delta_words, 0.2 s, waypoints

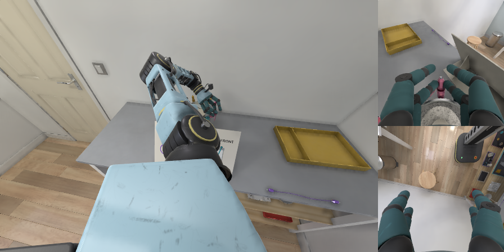R 311 157 -546, 0 100 0, -7 0 100, 112, tips 19 -66 131, 19 66 131, -19 66 131, -19 -66 131. L 144 438 528, 61 54 -58, -69 0 -73, 19, tips 19 18 131, 19 -18 131, -19 -12 133, -19 12 133. Base. Head 86 46. Camera 671, 0 72 69, 100 0 0

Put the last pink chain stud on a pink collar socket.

R right 0 L left 1 down 2 tipaway 0 open 1i500500500m500517493r500484493 B500500500 E499500
